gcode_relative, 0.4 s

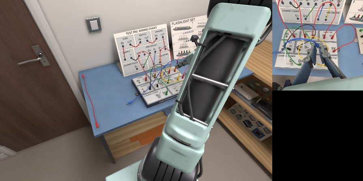R 458 -382 204, 62 2 -79, 25 -95 17, 10. Base. Camera -9 103 683, 61 -27 -75, -41 -91 0

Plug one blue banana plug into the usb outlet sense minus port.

G91 G1 X4.3 Y-10.4 Z-83.8 A9.1 B2.5 C-12.2 S0.0
